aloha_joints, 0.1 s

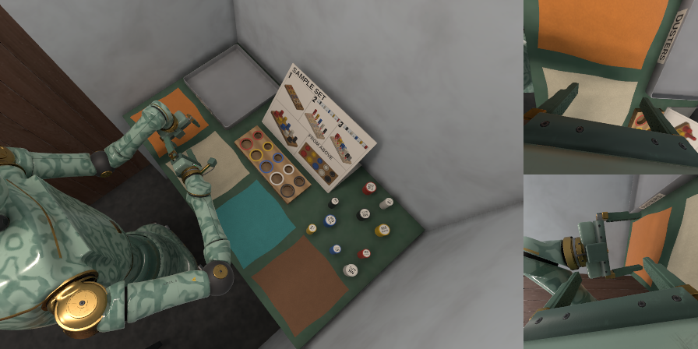R joints 69 31 -92 98 5 5 -56, 490 68 180, 28 94 -18, 32 -27 -91, 110. L joints 39 -5 -14 92 55 -141 155, 548 130 110, 25 -1 -97, 96 -9 25, 110. Torso joints 344. Base. Camera 397 -479 1164, 23 25 -94, 73 -69 -1
[0.673, -0.092, -0.249, 1.600, 0.955, -2.463, 2.701, 1.00, 1.209, 0.550, -1.612, 1.706, 0.080, 0.090, -0.986, 1.00, 0.344, 0.000, 0.000, 0.000]

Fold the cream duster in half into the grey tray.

[0.672, -0.091, -0.250, 1.599, 0.954, -2.460, 2.700, 1.00, 1.118, 0.493, -1.547, 1.684, 0.413, -0.265, -0.775, 1.00, 0.345, 0.000, 0.000, 0.000]
